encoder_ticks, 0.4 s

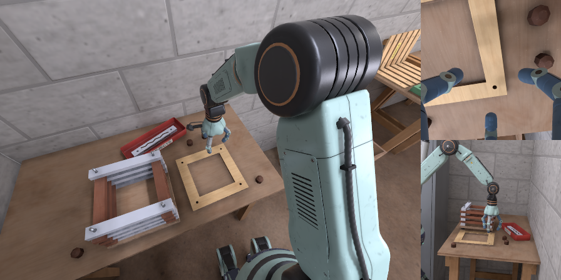R joints -10 26 101 -2 43 41, 473 88 92, 0 0 -100, 87 -49 0, 79, tips 0 -48 147, 41 24 146, -41 24 146. Torso joints 242. Base. Head -13 53. Camera 47 194 681, 59 -13 -80, -22 -98 0
1933,2345,3200,2025,2540,2513,79,0,-48,147,41,24,146,-41,24,146,242,0,0,2048,1906,2648

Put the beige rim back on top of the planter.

1983,2387,3203,2026,2491,2524,80,0,-48,146,41,24,146,-41,24,146,242,0,0,2048,1905,2648
